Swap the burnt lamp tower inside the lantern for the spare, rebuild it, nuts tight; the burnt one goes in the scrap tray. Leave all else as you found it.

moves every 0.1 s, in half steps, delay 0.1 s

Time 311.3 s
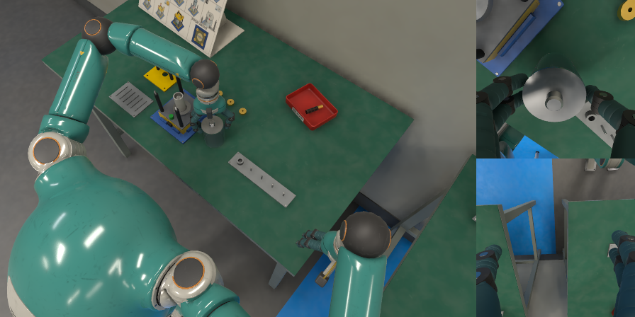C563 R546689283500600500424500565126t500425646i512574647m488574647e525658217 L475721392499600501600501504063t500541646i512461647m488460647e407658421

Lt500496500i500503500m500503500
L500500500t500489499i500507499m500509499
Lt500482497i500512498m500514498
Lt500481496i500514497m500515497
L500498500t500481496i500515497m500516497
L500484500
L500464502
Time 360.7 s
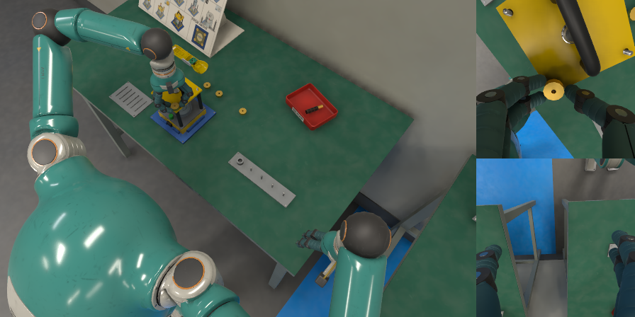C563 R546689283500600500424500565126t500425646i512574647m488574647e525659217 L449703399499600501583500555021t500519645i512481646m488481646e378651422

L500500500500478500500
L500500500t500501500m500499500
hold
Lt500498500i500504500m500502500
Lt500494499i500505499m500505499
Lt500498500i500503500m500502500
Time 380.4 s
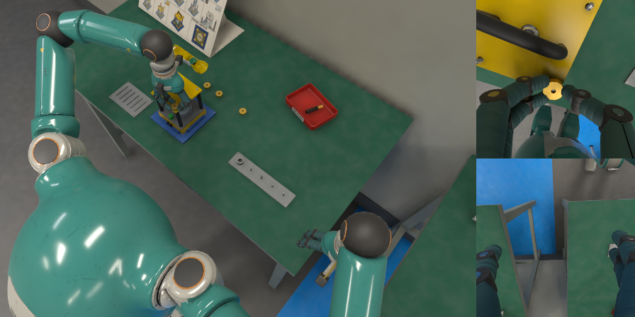C563 R546689283500600500424500565126t500425646i512574647m488574647e525659217 L449703398498600501582502443013t500515644i512485645m488485646e380655423

L498500500500610498500t500485493i500511496m500512495
L498500500500604500500t500486494i500510496m500511496
L498500500500564500500t500487495i500509497m500510496
L498500500500522500500t500488495
Lm500509497
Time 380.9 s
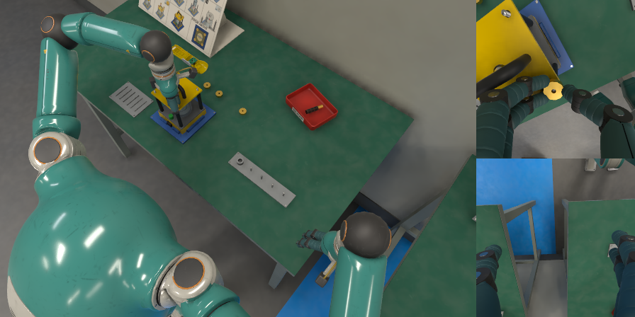C563 R546690283500600500424500565126t500425646i512574647m488574647e525659217 L448703398499600502525502403014t500516644i512485646m488485646e380657424

Lt500488495i500508497m500508497
Lt500491497i500506498m500506498
Lt500497499i500502499m500502499
L500500502500494500500t500501500i500499500m500499500
L500500502500462500500t500502500i500498500m500498500e499490496
L500500500500428500500t500502500i500498500m500498500
L502500500500406500500
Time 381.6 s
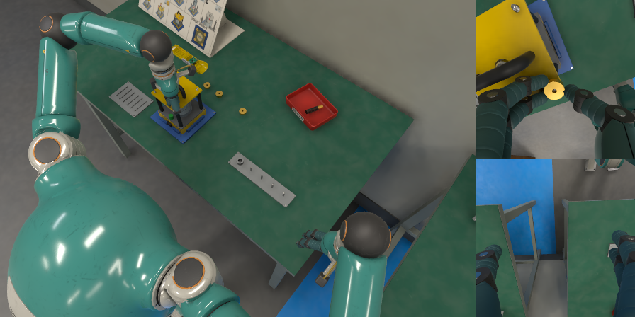C563 R546689283500600500424500565126t500425646i512574647m488574647e525659217 L448703398499600502551502414019t500519645i512482646m488483646e380655424

L502500502500394500500i500499500
L502500502500390500500e497484493
L502500502500390500500m500499500
L500498502500390500500
L500500502500390500500e493484493
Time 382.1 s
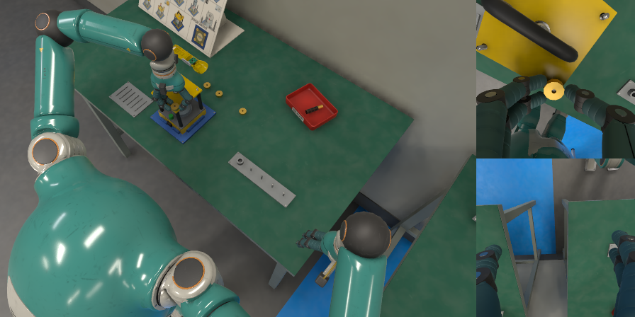C563 R546689283500600500424500565126t500425646i512574647m488574647e525659217 L449703399498600501600501509021t500519645i512482646m488481646e379653423

L500500502500390500500
L500498500500398500500t500501500i500499500m500499500
L500500500500436500500t500502500
L500500500500476500500
Li500499500m500499500
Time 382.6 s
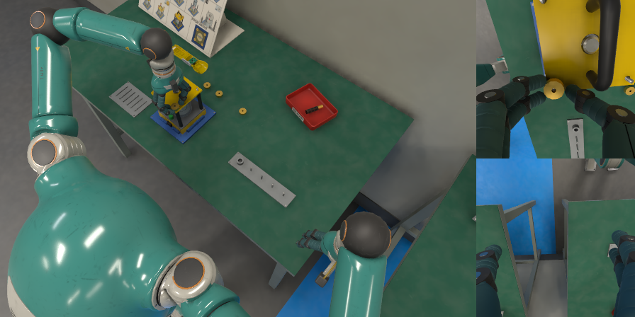C563 R546689283500600500424500565126t500425646i512574647m488574647e525659217 L449703399499600501577501563023t500521645i512481646m488481646e378650421

L500500500
Lt500497501i500503501m500503501
L500500500500502500500t500496501
Lt500501500i500499500m500500501
Lt500492497i500506498m500507498
L500500500500508500500t500488495i500509497m500510496
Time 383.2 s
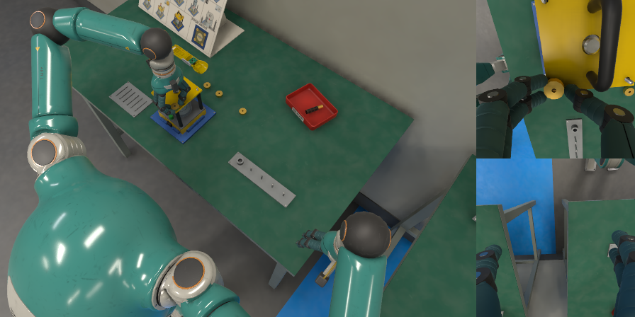C563 R546689283500600500424500565126t500425646i512574647m488574647e525659217 L449703399499600501578501563019t500519645i512482646m488482647e378650421

L500500500500538500500t500485494i500512496m500513495
L502500500500572500500t500482492i500514495m500515494e504504503
L500500498500594500500t500483493i500512496m500514495
L500500498500604498500t500485494m500513495
L500500498500610500500t500486494i500511496e503510505
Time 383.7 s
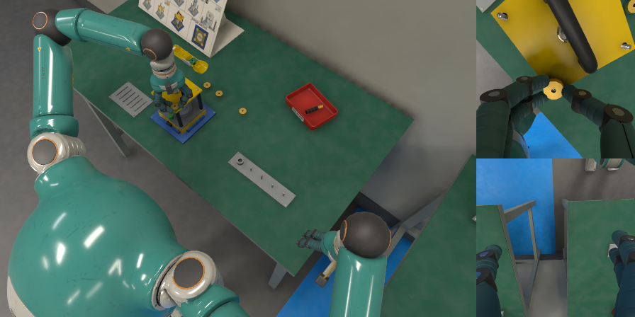C563 R546689283500600500424500565126t500425646i512574647m488574647e525658217 L449703399499600501600501501014t500516644i512485646m488484646e379652423

L500500498500610500500t500487495i500510496m500511496
L498500498500610500500t500488496i500509497
L498500500500610500500m500510497
L498500500500610500500t500489496i500508497m500509497e501510504
L498500500500602500500t500490496i500507498m500508497
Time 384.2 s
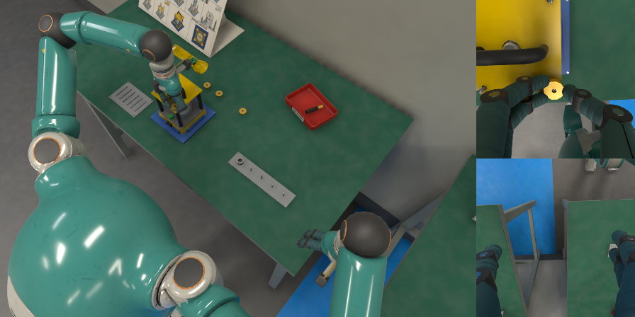C563 R546689283500600500424500565126t500425646i512574647m488574647e525658217 L449703398499600502551502414015t500517645i512485646m488484646e380656424

L498500500500564500500t500491496i500506498m500507497
Lt500492497m500506498
L500500500500504500500i500505498
Li500506498
Lt500491497
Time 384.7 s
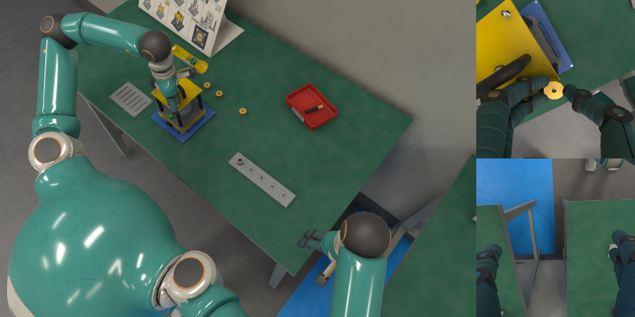C563 R546689283500600500424500565126t500425646i512574647m488574647e525658216 L448703398499600502525502403016t500517645i512484646m488484646e380657424

Lt500493498i500505499m500505499
Lt500498499i500502499m500502499
L500500500500492500500t500501500i500499500m500499500
L500500500500462500500t500502500i500498500m500498500
L502500500500428500500t500503500i500497500m500497500e497488495
L502500502500406500500t500502500
L502500502500396500500
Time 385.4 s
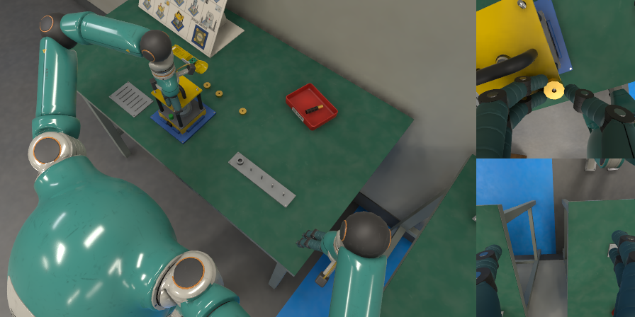C563 R546690283500600500424500565126t500425646i512574647m488574647e525659217 L449703398499600502559502419021t500520645i512482646m488481647e380655424

L502500502500390500500i500499500m500499500e495486495
L500500502500388500500t500501500i500499500
L500500502500390500500
L500500502500392500500i500499500e495486493
L500500502500390500500
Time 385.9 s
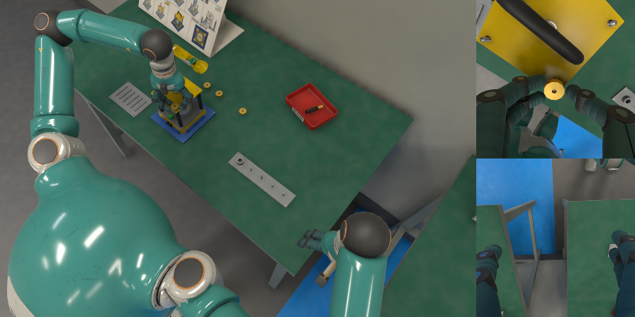C563 R546689283500600500424500565126t500425646i512574647m488574647e525659217 L449703399499600501600501508024t500521645i512480646m488480647e379651422

L500500500500398500500
L500500500500436500500
L500500500500478500500
L500500500500496500500
hold
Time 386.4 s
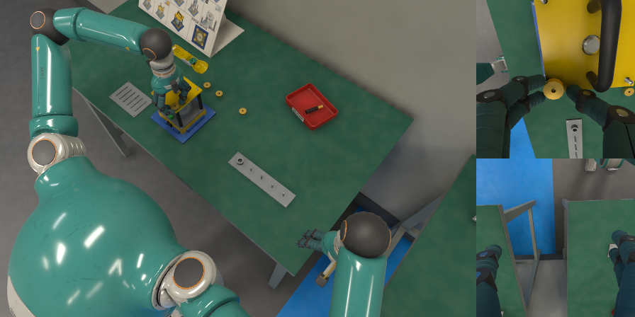C563 R546689283500600500424500565126t500425646i512574647m488574647e525659217 L449703399499600501577500563024t500521645i512480646m488480647e378650422

Lt500496500i500504500m500504500
Lm500505500
L500500500500502500500t500496500i500504500m500505500
Lt500496500i500499500m500505500
Lt500499500i500501500m500501500
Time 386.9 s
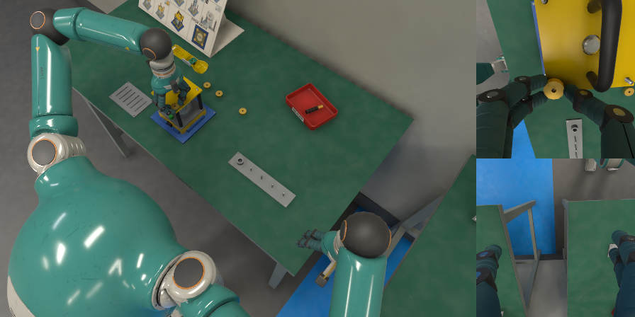C563 R546689283500600500424500565126t500425646i512574647m488574647e525659217 L449703399499600501578500563017t500517646i512482647m488484647e378650422

Lt500490496i500508497m500509497
L500500500500506500500t500482491i500516494m500515493
L500500500500526500500t500484493i500514495m500514494
L500498500500548500500t500482492i500514495m500515494e502500500
L500498500500560500500i500513495
L500498498500562500500t500481491i500514495m500515494
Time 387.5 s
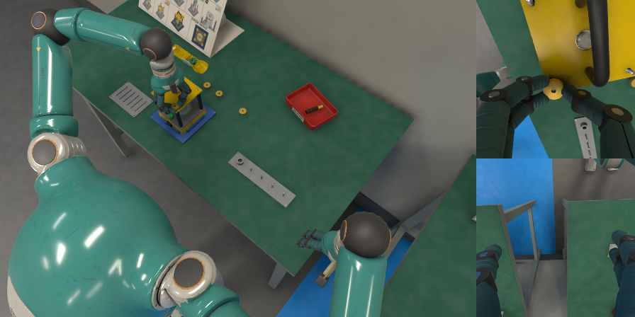C563 R546689283500600500424500565126t500425646i512574647m488574647e525659217 L449703399499600501591501542013t500515645i512485646m488486646e378651422

L500498498500560500500t500479489i500516493m500518492
L500498500500556500500t500476487i500518492m500519491
L500498500500536500500t500475487i500519492m500520491
Lt500476487
hold
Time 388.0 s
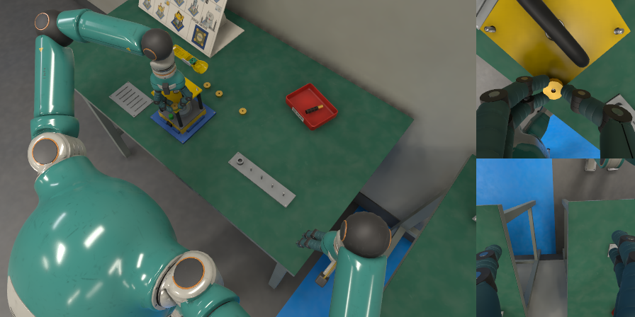C563 R546689283500600500424500565126t500425646i512574647m488574647e525659217 L449703399498600501600502499012t500515644i512485646m488486646e379653423

hold
Lt500487495i500510497m500511496
Lt500500501i500501500m500501500
Lt500502500i500499500m500499500
L500494500t500502500i500497500m500497500
L500476500t500503499i500497499m500496499e497484493
L500456502t500505500i500495500m500494500
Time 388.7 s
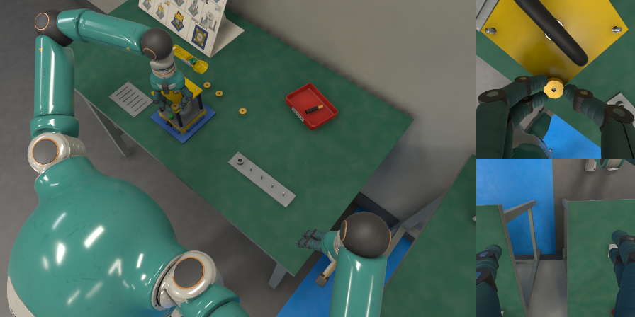C563 R546689283500600500424500565126t500425646i512574647m488574647e525659217 L449701399499600501600501499018t500518645i512482646m488483646e379651422

L503434507m500494500
L510424512t500504501
L523436526500498500500m500498500
L534460541500494500500i500499500
L548488560500488500500t500501500
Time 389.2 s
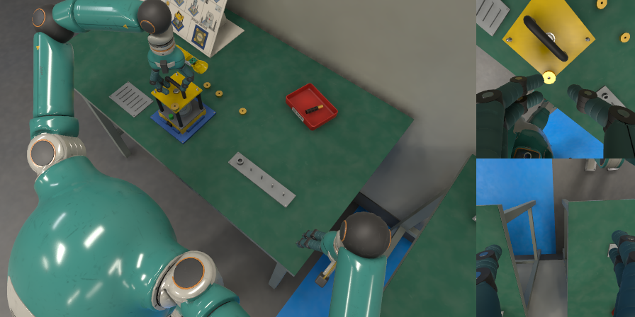C563 R546689283500600500424500565126t500425646i512574647m488574647e525659217 L455684406499600500600501502028t500523646i512478646m488477646e384647420

L558514573500482500500e540508502
L561532580502480500500e544512502
L561542578502482498500e548518503
L558556573502480498500
L553568566502480498500
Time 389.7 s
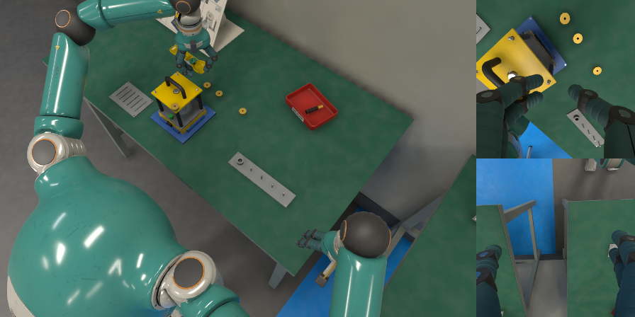C563 R546690283500600500424500565126t500425646i512574647m488574647e525659217 L470695427498600500598502520029t500524645i512478646m488477646e397651421

L542576555502488498500
L532584541502494498500
L524592530
L515592518
L507592509
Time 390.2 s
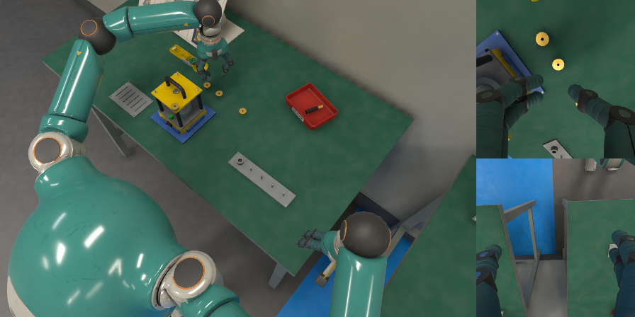C563 R546689283500600500424500565126t500425646i512574647m488574647e525659217 L477716435498600501597501524029t500524645i512478646m488477646e404662423

L502586502e499534510
L500568500e499522506
L500548500
L500526500
hold
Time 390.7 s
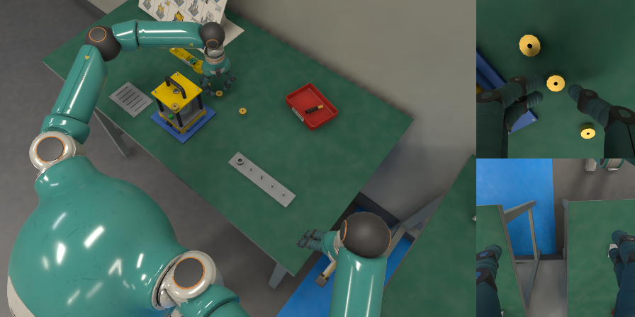C563 R546689283500600500424500565126t500425646i512574647m488574647e525659217 L477732436499600501597501524029t500524645i512478646m488477646e404668425

hold
hold
L502502500
L504506501
L504510499
L500510498
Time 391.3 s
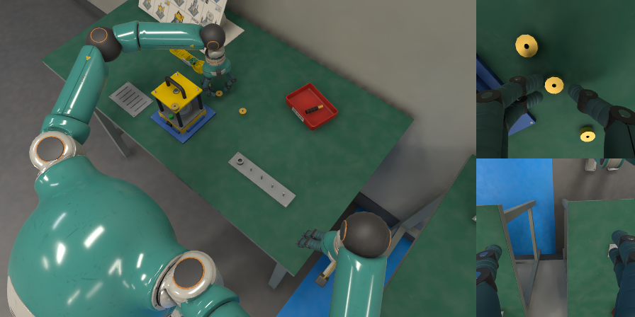C563 R546689283500600500424500565126t500425646i512574647m488574647e525659217 L478734436499600501597501524029t500524645i512478646m488477646e404669425

L500510500
L500510502
L500512500
L500512500
L500512500
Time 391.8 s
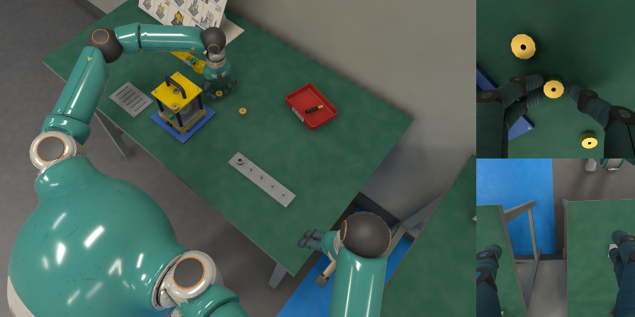C563 R546689283500600500424500565126t500425646i512574647m488574647e525659217 L478736436499600501597501524029t500524645i512478646m488477646e404670425

L500510500
L500500500
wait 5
Lt500498500i500501500m500502500
Lt500490500i500510500m500510500
Lt500496499i500503500m500503500
Lt500490497i500507498m500508498
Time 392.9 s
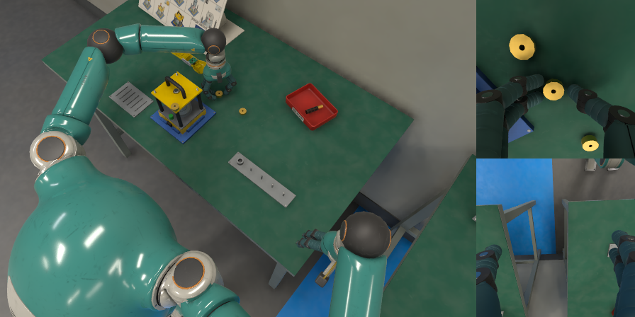C563 R546689283500600500424500565126t500425646i512574647m488574647e525659217 L478737436499600501597501524021t500519645i512481646m488481647e404671425

L500500500t500486494i500511496m500512496
L500490500m500511496
L500478500
L498454500m500509497
L494430499
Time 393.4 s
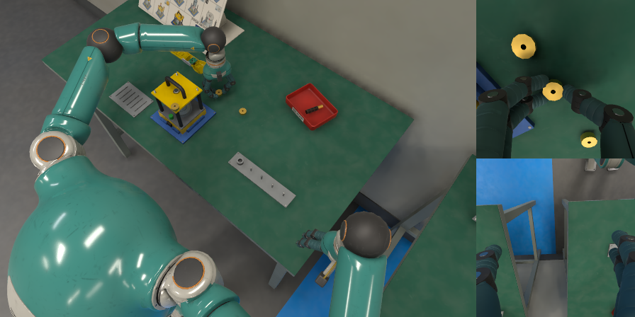C563 R546689283500600500424500565126t500425646i512574647m488574647e525659217 L478732436499600501597501524014t500515644i512484646m488484646e404668425

L486414498
L476414496
L464414495498496500500
L454418493498490500500
L441424491500484502500
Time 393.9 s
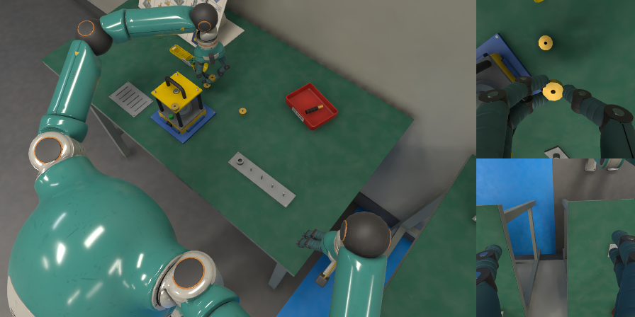C563 R546689283500600500424500565126t500425646i512574647m488574647e525659217 L471711435500600501596500527014t500515644i512484646m488484646e396659424

L430430492500478502500e440464495
L423440491500476500500
L421450490500478500500
L434464492500484502500
L456476494498490502500
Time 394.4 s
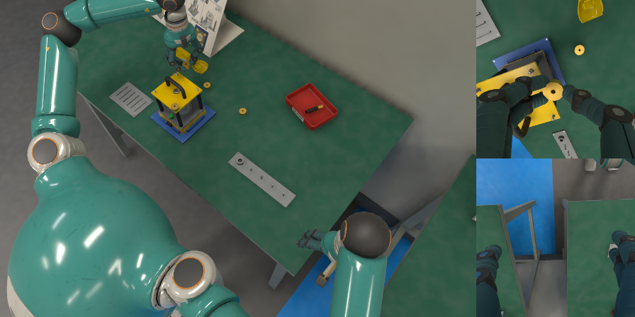C563 R546689283500600500424500565126t500425646i512574647m488574647e525658216 L452694432500600502589500545014t500515644i512484646m488484646e378652423

L478488497498494502500
hold
hold
hold
hold
L498516500
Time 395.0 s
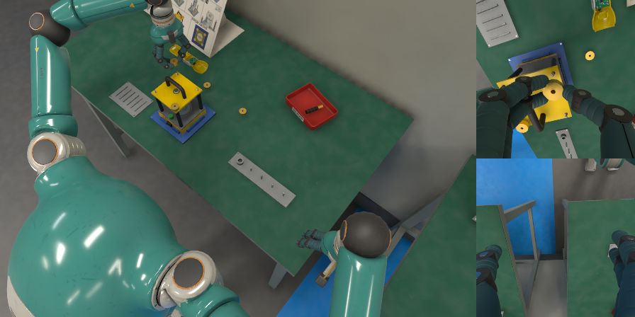C563 R546689283500600500424500565126t500425646i512574647m488574647e525658216 L448692431499600501588501548014t500515644i512484646m488484646e376652422

L498532500
L496540499
L496536497
L498522498
L500508500
